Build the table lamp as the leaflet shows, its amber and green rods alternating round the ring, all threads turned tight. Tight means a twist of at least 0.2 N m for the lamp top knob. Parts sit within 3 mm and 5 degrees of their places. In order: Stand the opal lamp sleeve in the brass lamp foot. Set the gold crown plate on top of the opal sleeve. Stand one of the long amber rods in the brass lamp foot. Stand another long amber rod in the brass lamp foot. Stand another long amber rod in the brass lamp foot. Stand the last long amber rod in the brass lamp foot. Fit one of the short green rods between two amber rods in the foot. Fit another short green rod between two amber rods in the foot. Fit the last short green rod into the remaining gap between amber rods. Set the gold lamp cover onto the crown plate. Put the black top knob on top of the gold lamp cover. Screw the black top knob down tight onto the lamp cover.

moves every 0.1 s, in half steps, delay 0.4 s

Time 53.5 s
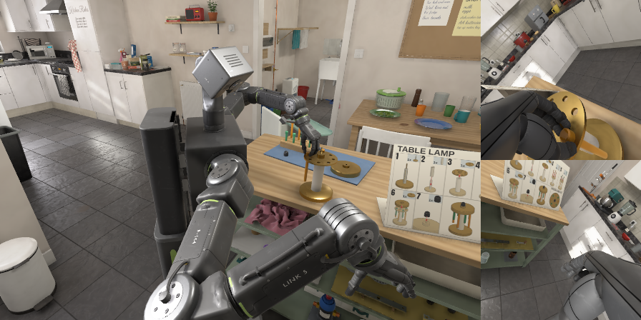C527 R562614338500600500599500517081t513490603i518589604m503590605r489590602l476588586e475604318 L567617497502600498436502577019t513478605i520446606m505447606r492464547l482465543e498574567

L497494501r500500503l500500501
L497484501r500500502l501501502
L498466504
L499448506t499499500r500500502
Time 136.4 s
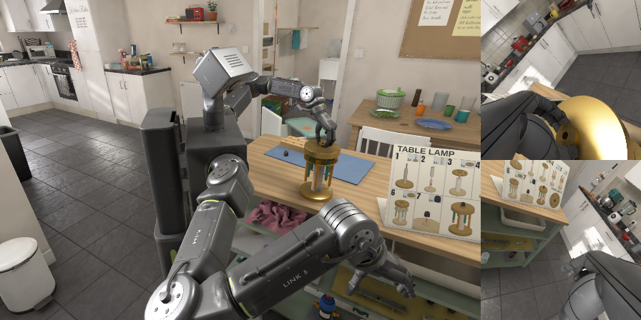C527 R562614338500600500599500517081t513490603i518589604m503590605r489590602l476588586e475604318 L579606492499600498440501580024t513480604i521444606m506445605r492464547l482464543e509562559

hold
Lt505471489i496519493
hold
L497502501
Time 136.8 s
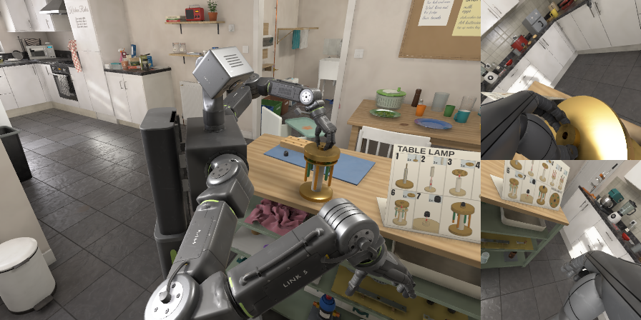C527 R562614337500600500599500517081t513490603i518589604m503590605r489590602l476588586e475604318 L579608492499600498439501580024t513480604i521444606m506445605r492464547l482464543e509563559

L497510501
L497520501t501484496i499510497m500506498
L497524501t499500500i501500500m500499500
L497518501t499501500i500499500
L497510501t499501500i500498500m500498500
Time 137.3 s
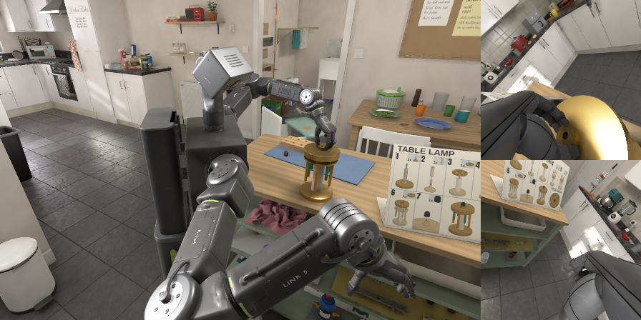C527 R562614337500600500599500517081t513490603i518589604m503590605r489590602l476588586e475604318 L579608492499600498440501580024t515481604i519444606m505445605r492464547l482464543e509563559

Lt500501500i499498500m500498500
Lt500502500i500497500m500497500
Lt500506499i500493499m500493500r500500502l500502502
Lt499504499i500495499r500501503l500501502
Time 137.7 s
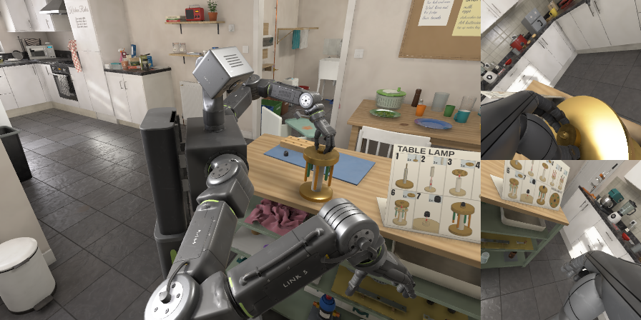C527 R562614338500600500599500517081t513490603i518589604m503590605r489590602l476588586e475604318 L579612492499600498440501580028t514483605i520442606m505444605r492464547l482464543e509564560

Lt499501500r500502506l500502505
Lr500501503l500501502
L497494501e499492497
L499486502r500500502l501500501e496490498
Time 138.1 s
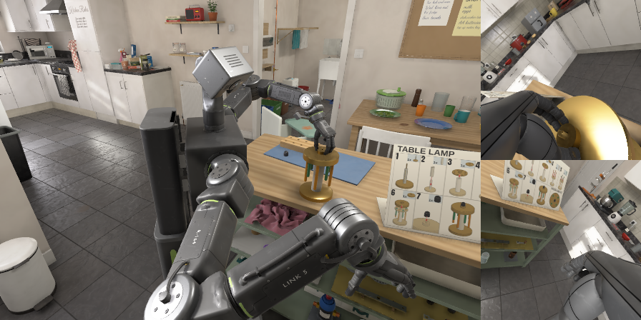C527 R562614337500600500599500517081t513490603i518589604m503590605r489590602l476588586e475604318 L579612492499600498440501580036t514486604i520437606m505439605r492464548l482466544e509565560

L499470502t499499500e497486496
L497454501e495484496
L497440501r500500502l500500501e494480495
L497434501l500500501e495478493
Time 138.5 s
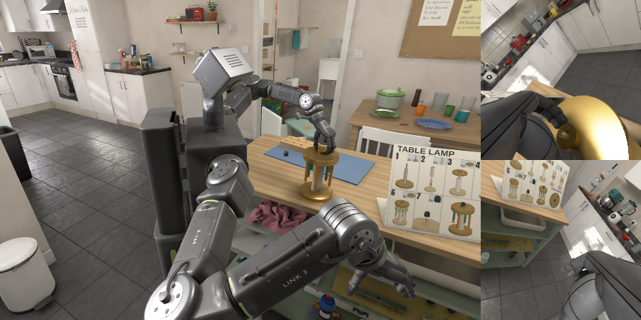C527 R562614338500600500599500517081t513490603i518589604m503590605r489590602l476588586e475604318 L579612492499600498440501580038t513486605i519436605m505436605r492466552l481467547e509564559

L497438501l500500501
L497454501r500500501l500500501
L497470501l500500501
hold
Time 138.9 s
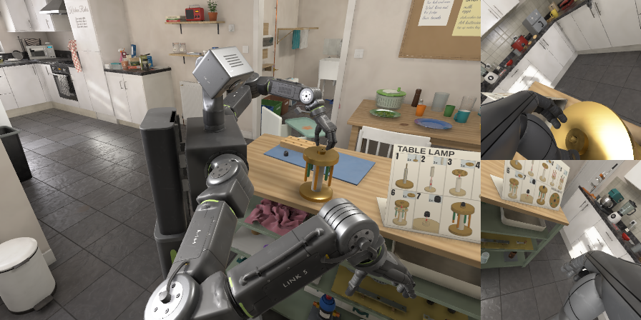C527 R562614337500600500599500517081t513490603i518589604m503590605r489590602l476588586e475604318 L579604492499600498440501580038t512486605i519436605m505436605r492466554l482467548e508561558

hold
hold
hold
hold
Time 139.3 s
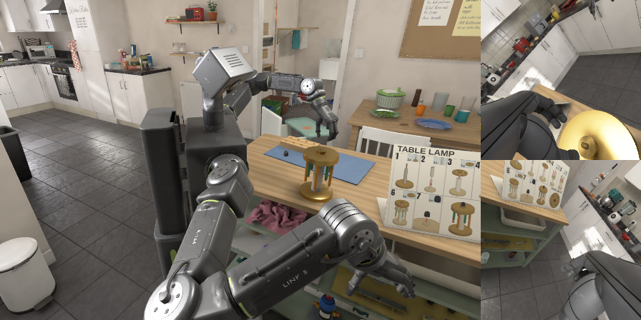C527 R562614337500600500599500517081t513490603i518589604m503590605r489590602l476588586e475604318 L579597492499600498440501580037t512486605i519436605m505436605r492466555l482467549e508559558

Ri501500500r500491501l500498501
Rm501500500r500464495l502480506
Ri502500500m502500500r502446473l505455497
Rr502456456l506448473
Rl504466460
hold
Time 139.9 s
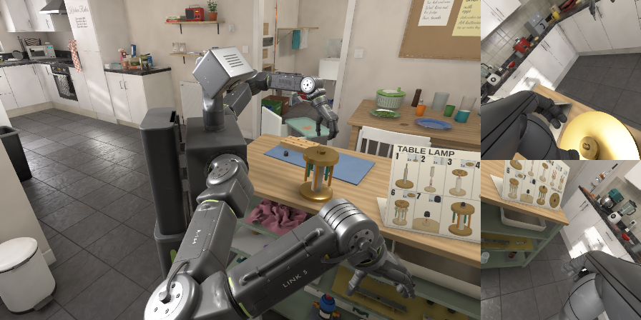C527 R562614337500600500599500517081t513490603i518589604m503590605r489585603l476586587e475604318 L579597492499600498440501580037t512486605i519436605m505436605r492466555l482467550e508559558

Rl500500487
Rr500500498l501500498
R497496501r500500498l500500498 L497496501
R497488501e500490500 L497490501e500490500
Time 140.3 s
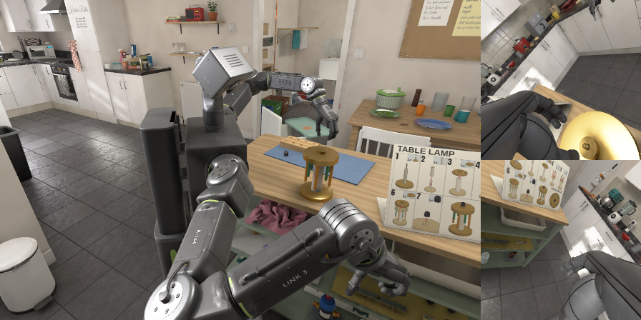C527 R562614337500600500599500517081t513490603i520589604m505590605r491533561l482532558e475604318 L579597492499600498440501580037t512486605i519436605m505436605r492466555l482467550e508559558

R497478501r500500498e500478500 L497478501e500478500
R497466501e500466500 L497466501e500466500
R497454501e500456500 L497456501e500456500
R497444501r500500499e503448499 L497446501e501448498
R499434502e505444498 L497434501e501444498
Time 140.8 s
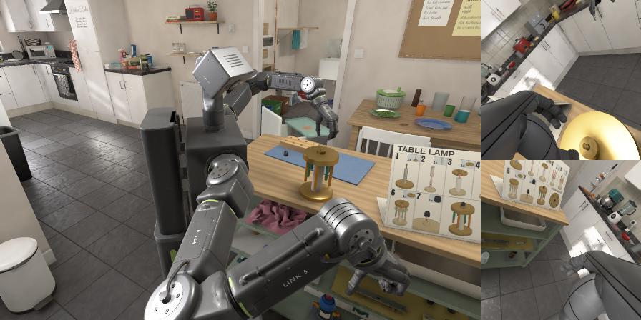C527 R562613337499600500599500517081t513489603i520589604m505590605r491533558l482532551e475603318 L579596492499600498440501580037t512486605i519436605m505436605r492466555l482467550e508558558

R499434502e505442498 L497434501e501444498
R497438501e503444499 L499438502e500446500
R497444501e500446500 L499444502e500446500
R497446501e500446500 L496446503e500446500
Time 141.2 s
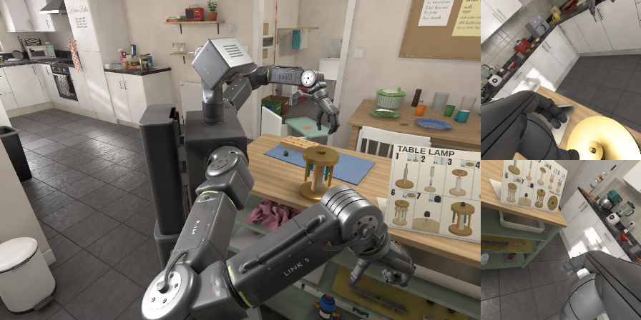C527 R562605337500600500599500517081t513489603i520589604m505590605r491533556l482532550e475594318 L579588491499600498440501580037t512486605i519436605m505436605r492466555l482467550e508549557

R497444501e500446500 L496446503e500446500
R497446501e500448500 L497446501e500446500
R497444501e500446500 L497446501e500446500
R497444501e500444500 L497444501e500446500
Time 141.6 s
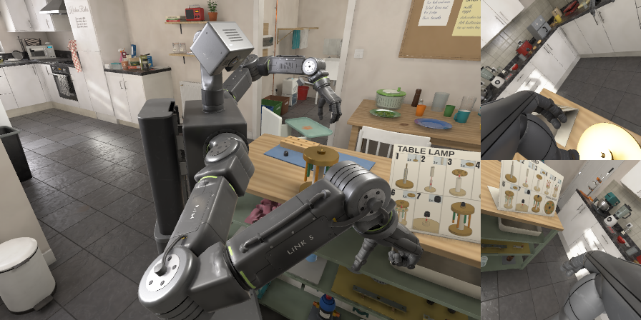C527 R562595337500600500599500517081t513489603i520589604m505590605r491533556l482532550e476585318 L579578492499600498440501580037t512486605i519436605m505436605r492466555l482467550e508540557

R497446501e500446500 L497446501e500446500
R496446503e500446500 L497444501e500446500
R496448503e500448500 L497448501e500448500
R497446501e500448500 L497446501e500448500
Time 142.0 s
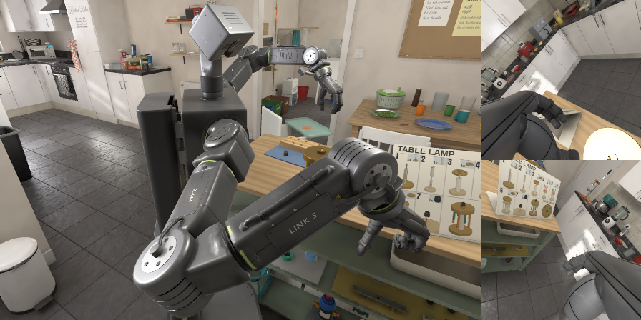C527 R562587337500600500599500517081t513489603i520589604m505590605r491533556l482532550e476578318 L579570492499600498440501580037t512486605i519436605m505436605r492466555l482467550e508533557

R497446501e502446501 L496446503e500448500
R497444501e502446501 L496446503e500448500
R497446501e500448500 L497448501e500448500
R497446501e500448500 L497448501e502448501
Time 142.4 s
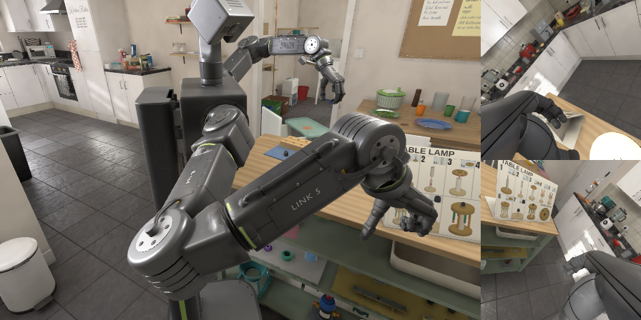C527 R562577337500600500599500517081t513489603i520589604m505590605r491533556l482532550e475567318 L579560491499600498440501580037t512486605i519436605m505436605r492466555l482467550e508522557

R497444501e502446501 L497446501e502446501
R497444501e500444500 L497444501e500444500
R496444503e500444500 L497444501e500446500
R496448503e500448500 L497448501e500448500
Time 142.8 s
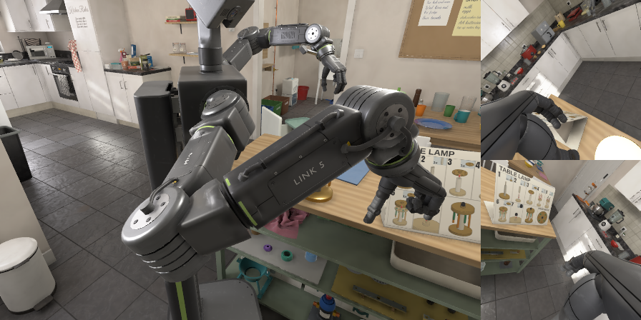C527 R562568337500600500599500517081t513489603i520589604m505590605r491533556l482532550e475558318 L579551492499600498440501580037t512486605i519436605m505436605r492466555l482467550e508513557

R496456503e497450501 L496456503e502452501
R497468501e496460503 L496468503e501460503
R497480501e497474501 Le502476501
L497492501
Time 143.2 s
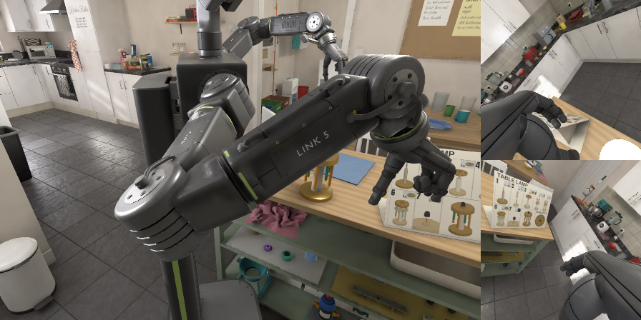C527 R562558337500600500599500517081t513489603i520589604m505590605r491533556l482532550e475549318 L579541491499600498440501580037t512486605i519436605m505436605r492466555l482467550e508504557

hold
hold
hold
hold
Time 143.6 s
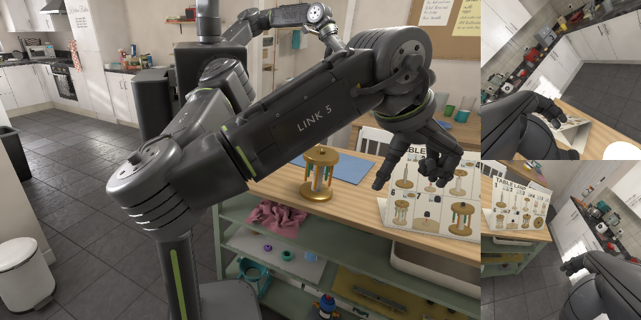C527 R562554337500600500599500517081t513489603i520589604m505590605r491533556l482532550e475544318 L579537492499600498440501580037t512486605i519436605m505436605r492466555l482467550e508499558

B500500501
B499502508
B496505520
B494508532
B492510543
B490512554
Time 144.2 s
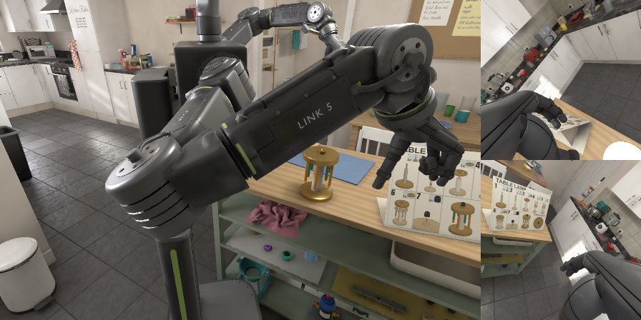C527 R562553338500600500599500517081t513489603i520589604m505590605r491533556l482532550e476543319 L578536492499600498439501579037t512486605i519436605m505436605r492466555l482467550e507498558

B488514562
R497498501 B487516568
B486517573
B485517576
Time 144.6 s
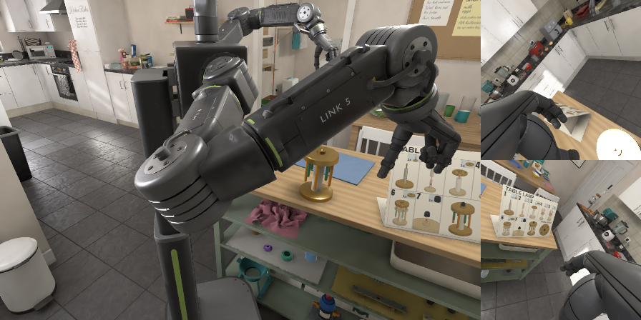C527 R570553352499600500596500528081t513489603i520589604m505590605r491533556l482532550e487543325 L569536507499600498431501572037t512486605i519436605m505436605r492466555l482467550e487499566

B485517576
B486516573
B487516569
B488515564
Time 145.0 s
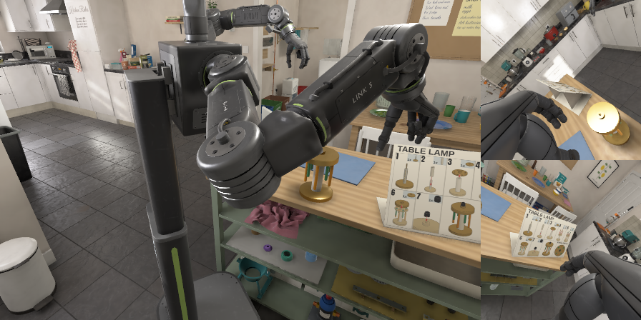C527 R578553378499600500589500545081t513489603i520589604m505590605r491533556l482532550e500543334 L549536530500600498419501558037t512486605i519436605m505436605r492466555l482467550e462498573

B489513556
B491510546
B494508535
B496505523
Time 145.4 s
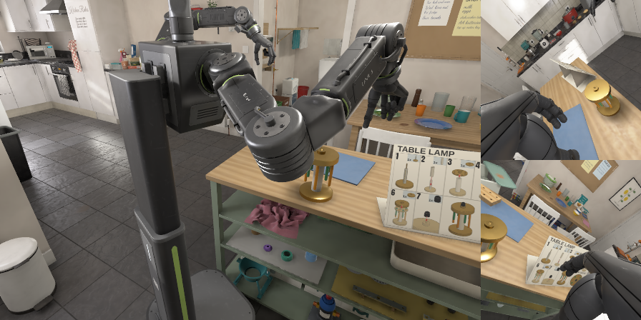C527 R581553411500600500577500564081t513489603i520589604m505590605r491533556l482532550e516543350 L519536552500600497408501539037t512486605i519436605m505436605r492466555l482467550e425498574

B498502510
B500502507
B501505514
B500508527
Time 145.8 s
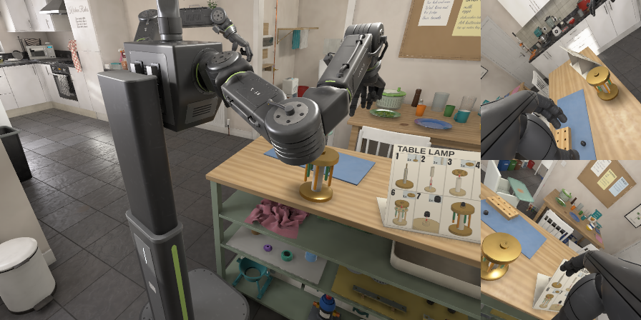C527 R579553433500600500566500575081t513489603i520589604m505590605r491533556l482532550e524543364 L496536564501600498403502524037t512486605i519436605m505436605r492466555l482467550e399498570

B500512539
B500515550
B500518559
B500520567
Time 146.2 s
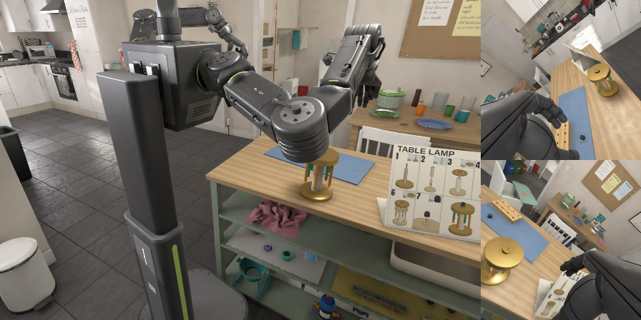C527 R580554437499600500564500577081t513489603i520589604m505590605r491533556l482532550e526543367 L493536565500600498402501521037t512486605i519436605m505436605r492466555l482467550e396498570

B500522572
B500523575
B500523575
B500522574
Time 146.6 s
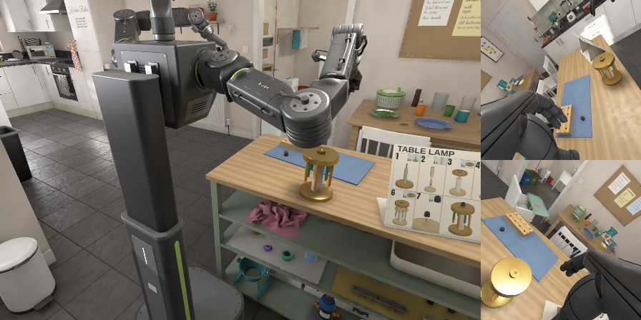C527 R575553463500600500552500585081t513489603i520589604m505590605r491533556l482532550e533543384 L470536576501600498400501507037t512486605i519436605m505436605r492466555l482467550e374499566

B500521571
B500520566
B500518558
B500515548
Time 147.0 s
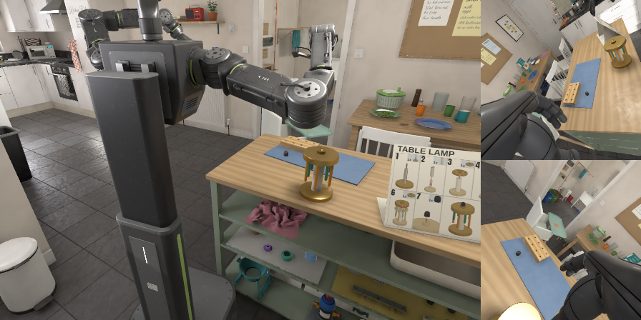C527 R560553504500600500529501596081t513489603i520589604m505590605r491533556l482532550e538543420 L429536587502600498402501481037t512486605i519436605m505436605r492466555l482467550e335498551

B500511537
B500508525
B500504513
hold
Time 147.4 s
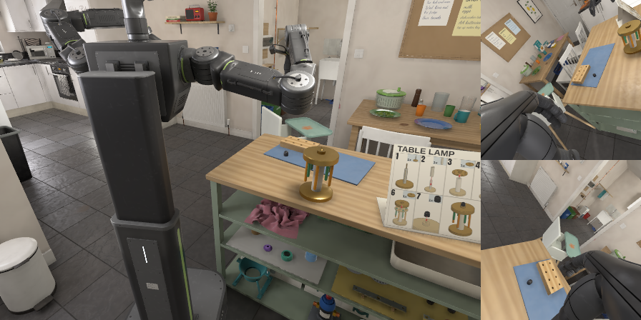C527 R541553531500600499510501599081t513489603i520589604m505590605r491533556l482532550e536543444 L397536588502600498407501463037t512486605i519436605m505436605r492466555l482467550e313498536

hold
hold
hold
hold
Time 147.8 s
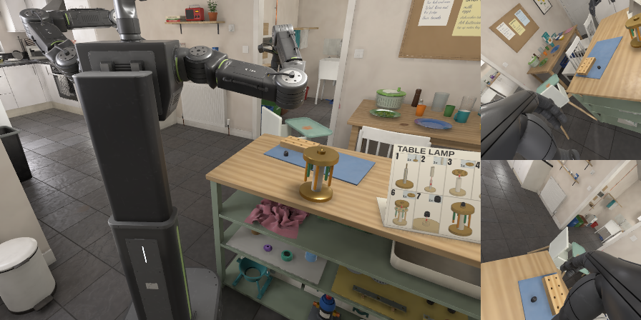C527 R533553539500600500504500600081t513489603i520589604m505590605r491533556l482532550e535543450 L386536587502600499410502457037t512486605i519436605m505436605r492466555l482467550e308498531

hold
hold
R501504503501502503500
R505510509502502505500
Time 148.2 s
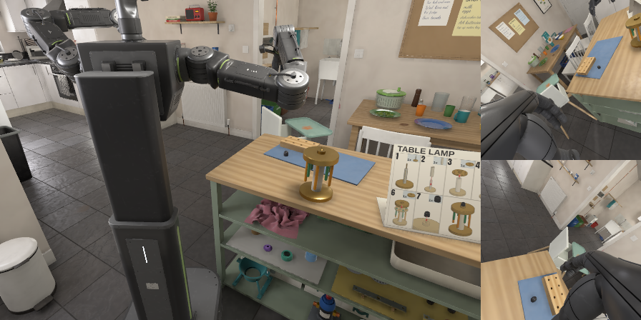C527 R535553539500600500504500600081t513489603i520589604m505590605r491533556l482532550e535543450 L387536587502600499410501457037t512486605i519436605m505436605r492466555l482467550e308498531

R506520519504504511500e502514510
R508530529505506513500e503522517
R510540538505508518500e504530524
R511552545506510521500e503534530
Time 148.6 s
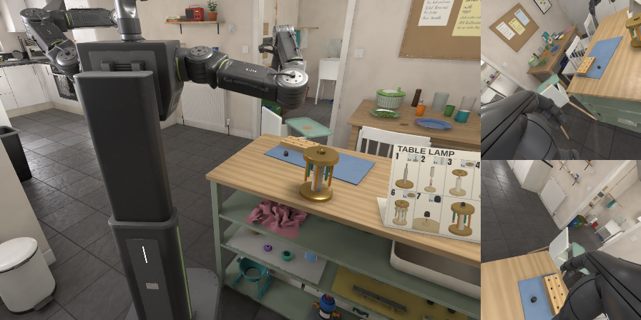C527 R534554540499600500504500600081t513489603i520589604m505590605r491533556l482532550e535543450 L387536587502600499410501457037t512486605i519436605m505436605r492466555l482467550e308498531

R511564554506512525500e503534530
R511576561506514525500e502536537
R510586567506514525500e502538546
R507596572504516524500e502538550
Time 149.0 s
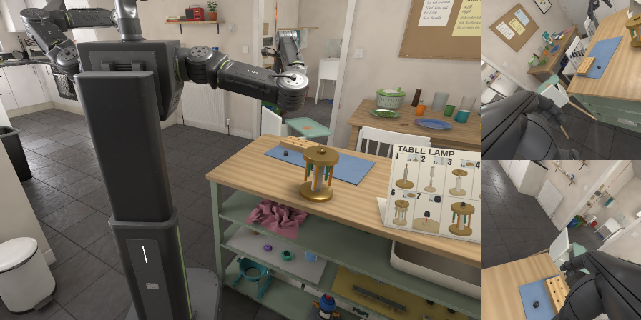C527 R536559545490600502508499600081t513489603i520589604m505590605r491533556l482532550e536548454 L387536587502600499410501457037t512486605i519436605m505436605r492466555l482467550e308498531

R504606575500516522500e502536555
R501616576500516518500e501534558
R497622574497516514500e500532560
R495624569496516509500e499526562
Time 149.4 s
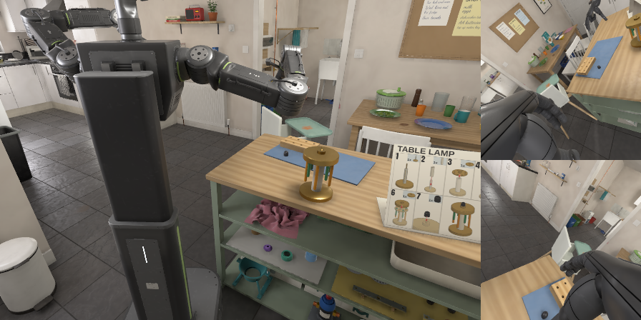C527 R538572556476597506515498599081t513489603i520589604m505590605r491533556l482532550e537554461 L387536587502600499410501457037t512486605i519436605m505436605r492466555l482467550e308498531

R497626561494514504500
R503624553495514497500e497516561
R510620543495512491500e498510559
R517614533494512486500e499506557
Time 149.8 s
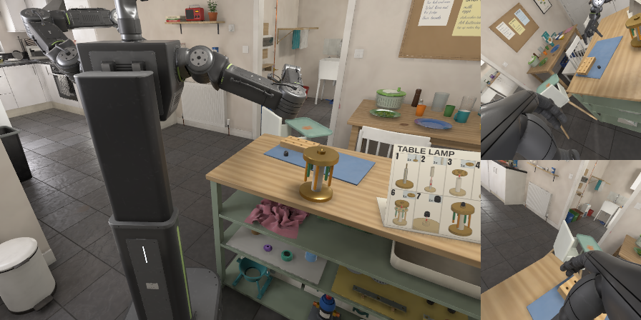C527 R538589568466594507523501597081t513489603i520589604m505590605r491533556l482532550e537557468 L387536587502600499410501457037t512486605i519436605m505436605r492466555l482467550e308498531

R526604524494510481500e499500553
R536592513494508479500e501494549
R546578507496506476500e501490545
R554566499497506474500e501488540
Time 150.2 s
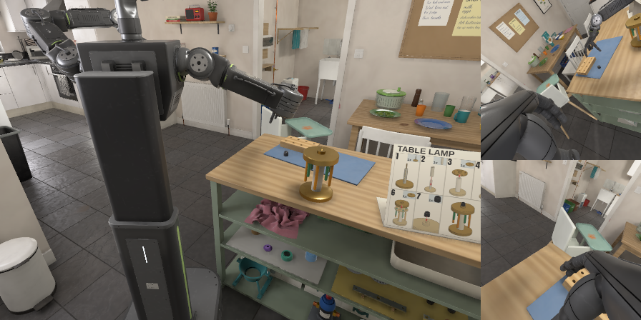C527 R538611578466594505530506595081t513489603i520589604m505590605r491533556l482532550e537560479 L387536587502600499410501457037t512486605i519436605m505436605r492466555l482467550e308498531

R558554495497504474500e500488536
R558542490497504474500e500488531
R557530488496502476500e500488527
R553522488497502479500e500488522
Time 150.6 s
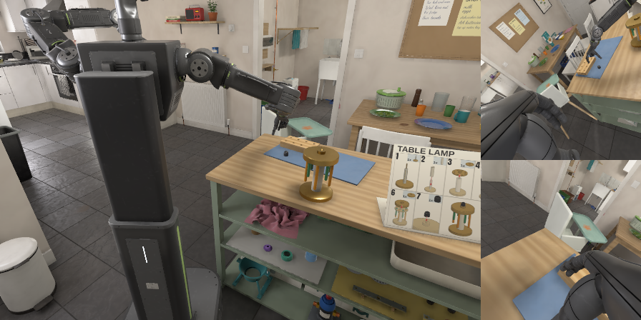C527 R545629581477597502536506593081t513489603i520589604m505590605r491533556l482532550e537559489 L387536587502600499410501457037t512486605i519436605m505436605r492466555l482467550e308498531

R545514489498500481500e500490518
R537508491500500487500e500494513
R526504493501500489500e500496509
R514502494
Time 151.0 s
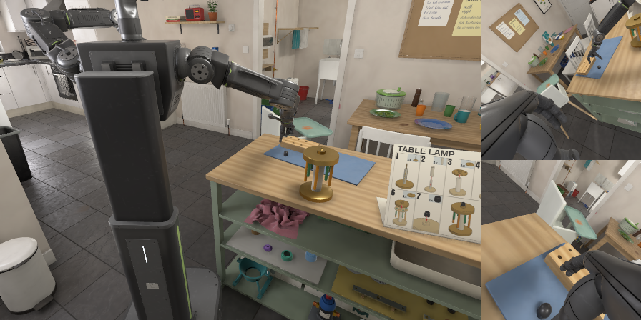C527 R556637580491600501538503592081t513489603i520589604m505590605r491533556l482532550e537557494 L387536587502600499410501457037t512486605i519436605m505436605r492466555l482467550e308498531

R506498496
hold
hold
hold
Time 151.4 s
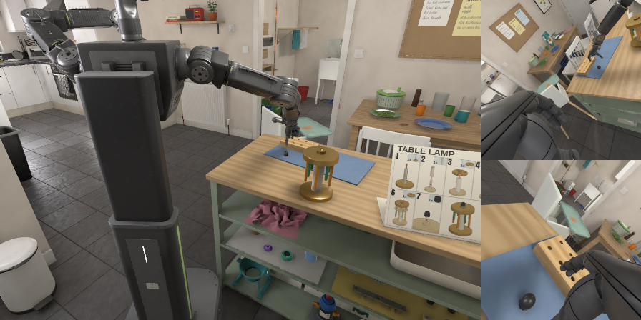C527 R562639579499600500538500592081t513489603i520589604m505590605r491533556l482532550e537556495 L387536587502600499410501457037t512486605i519436605m505436605r492466555l482467550e308498531

hold
hold
R495496496
hold
R495496496
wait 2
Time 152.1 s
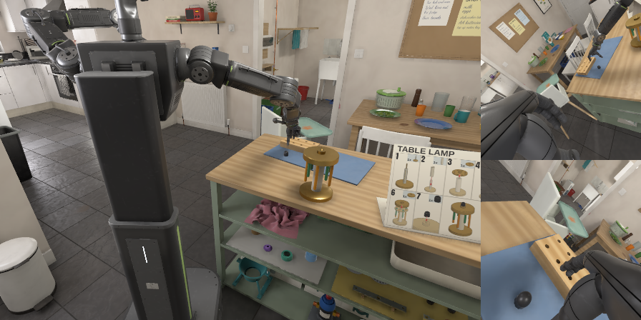C527 R563639579500600500538500592081t513489603i520589604m505590605r491533556l482532550e537556495 L387536587502600499410501457037t512486605i519436605m505436605r492466555l482467550e308498531

hold
R496506500t500505501i500492501m500495500
R492514503t500510501i500487501m500489500
R491522505t500511501i500486501m500488500
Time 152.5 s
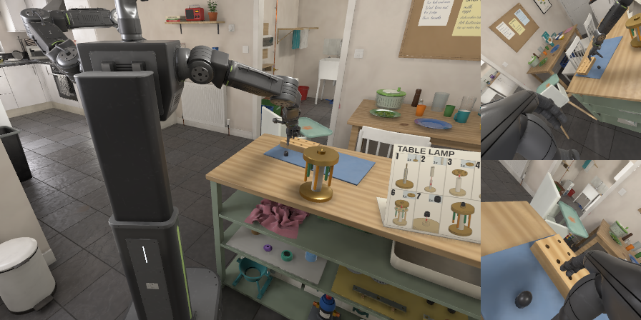C527 R563638578500600500538500592081t513489603i520589604m505590605r491533556l482532550e537555495 L387536587502600499410501457037t512486605i519436605m505436605r492466555l482467550e308498531

R490526506498500499500t500513500i500489500m500488500
R490528506t500512500i500489500m500488500
R488528507t500512500i500489500m500488500
R488528507t500503500i500499500m500499500
R488528506t500508499i500498499m500497499r500501499l501501499
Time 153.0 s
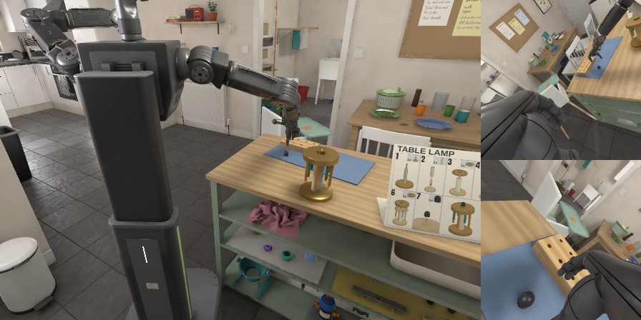C527 R562641579500600500538500592065t513500605i520575606m505579605r491533556l482532550e536558497 L387536587502600499410501457037t512486605i519436605m505436605r492466555l482467550e308498531

R490530506t500503500i500498500m500496500l501500500
R491532505t500504500m500495500
R494542504t500499500i500500501m500499500
R496550500t500506500i500497500m500499500l500500499
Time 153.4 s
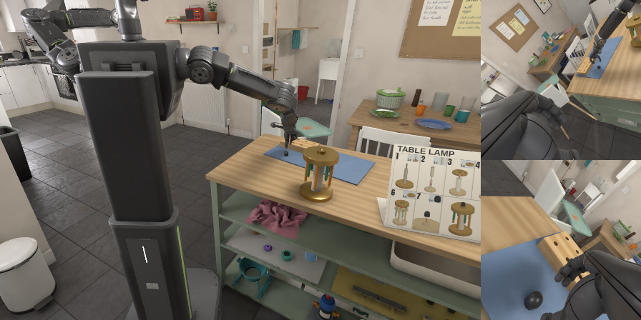C527 R560646581500600499538501592045t513510605i520566606m505569605r491533556l482532550e534562499 L387536587502600499410501457037t512486605i519436605m505436605r492466555l482467550e308498531

R498546499t500501500m500498500l500501500
R499536497t500504500i500493499m500495500
R498522499t500504500i500494500m500495500
Ri500495500m500495500
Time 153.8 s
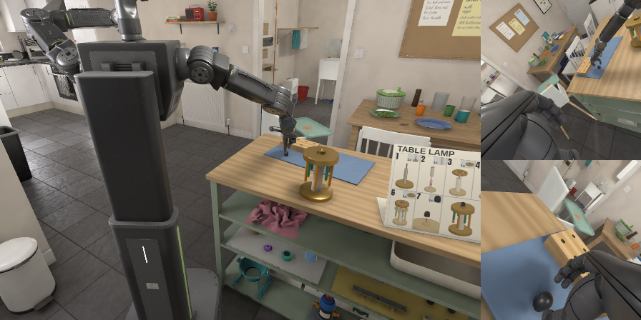C527 R559652582500600499538501592038t513514604i520564606m505565605r491534555l482533550e531566501 L387536587502600499410501457037t512486605i519436605m505436605r492466555l482467550e308498531

Rt500504500i500495500m500495500l500499500
Rt500504500i500494500m500495500
Rt500504500m500495500
Rt500499500i500499500m500495500
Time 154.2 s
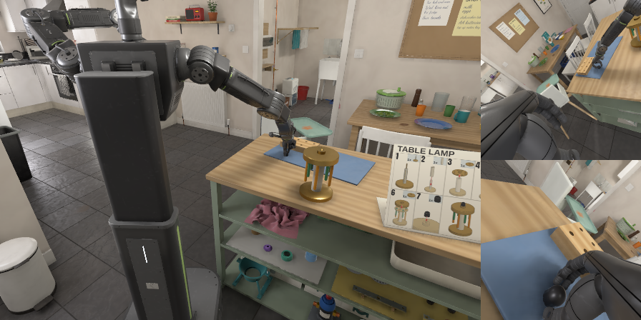C527 R559659582500600499538501592029t513518604i520558605m505561605r491534555l482533550e527571505 L387536587502600499410501457037t512486605i519436605m505436605r492466555l482467550e308498531

R499488497t500501500i500498500m500499500
R497476496t500508498i499495499m500498499l500500499
R500454491t501515496i499493498m500497498r500500497l501500498
R500432482500502500500t501513497
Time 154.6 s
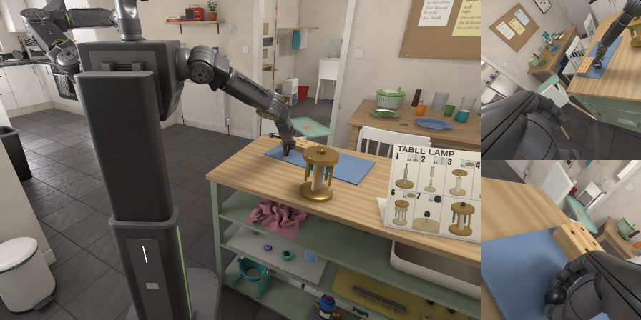C527 R559659582500600499538500592021t513521605i520554606m505555605r491534555l482533550e526571505 L387536587502600499410501457037t512486605i519436605m505436605r492466555l482467550e308498531

R505412462500506500500m500495498l501500498
R509400440500510500500t502512497i499492498r500500498l501500498
R515398418500514500500t502514496i499492497m500494497r500500498
R517402406501516503500t502515496i498491497r500500498l500500498
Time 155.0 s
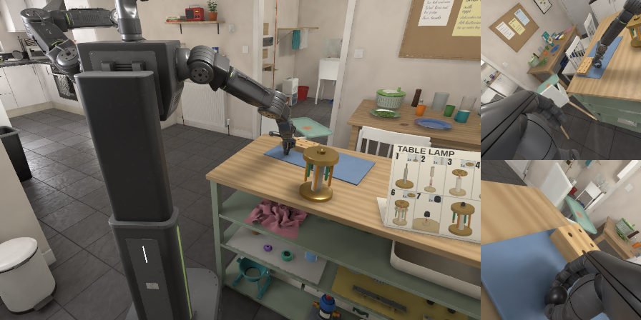C527 R559656582500600499538501592020t512522604i520553606m505555605r491534554l482533549e529569503 L387536587502600499410501457037t512486605i519436605m505436605r492466555l482467550e308498531

R517410395499518502500r500500498l500500498
R516414390499518502500m500494498r500500498
R515420387499520502500r500500498l500501498
R516424384499520502500e499362466
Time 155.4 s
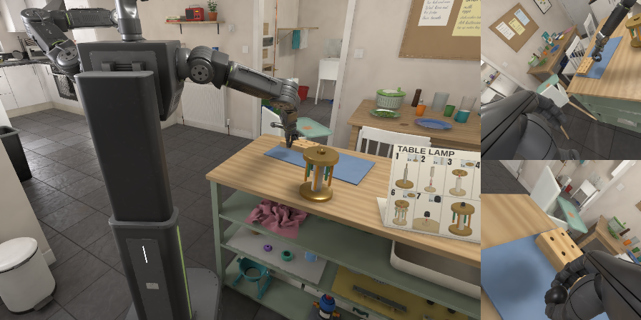C527 R561641573501600500543500590019t513522604i521552606m505555605r492534552l483533547e538555491 L387536587502600498410501457037t512486605i519436605m505436605r492466555l482467550e308498531

R518430380498520504500
R523432375498520504500r500501499l500501499
R524436372499520502500
R525440370499522502500
